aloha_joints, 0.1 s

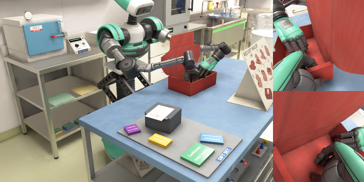R joints 73 20 -49 68 89 -95 -72, 548 -51 867, 0 -1 -100, -37 93 -1, 22, tips 18 26 124, 21 62 124, 4 65 125, -12 67 122, -27 70 109. L joints 75 20 -45 55 95 -109 -51, 523 108 885, -46 4 -89, 7 100 0, 4, tips 11 -37 123, 20 -55 123, 4 -56 124, -12 -57 120, -27 -58 109. Torso joints 193. Base. Camera 1266 -1240 1424, -64 66 -39, 73 68 -3
[1.309, 0.341, -0.786, 0.954, 1.662, -1.899, -0.892, 0.04, 0.011, -0.037, 0.123, 0.020, -0.055, 0.123, 0.004, -0.056, 0.124, -0.012, -0.057, 0.120, -0.027, -0.058, 0.109, 1.276, 0.342, -0.858, 1.181, 1.553, -1.666, -1.248, 0.23, 0.018, 0.026, 0.124, 0.021, 0.062, 0.124, 0.004, 0.065, 0.125, -0.012, 0.067, 0.122, -0.027, 0.070, 0.109, 0.193, 0.000, 0.000, 0.000]

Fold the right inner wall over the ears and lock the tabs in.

[1.333, 0.299, -0.795, 0.833, 1.670, -1.924, -0.899, 0.00, 0.019, -0.065, 0.110, 0.021, -0.047, 0.120, 0.005, -0.055, 0.124, -0.012, -0.056, 0.120, -0.028, -0.057, 0.109, 1.260, 0.332, -0.865, 1.143, 1.551, -1.651, -1.281, 0.23, 0.015, 0.029, 0.124, 0.021, 0.066, 0.125, 0.005, 0.067, 0.125, -0.012, 0.068, 0.122, -0.027, 0.069, 0.109, 0.191, 0.000, 0.000, -0.001]
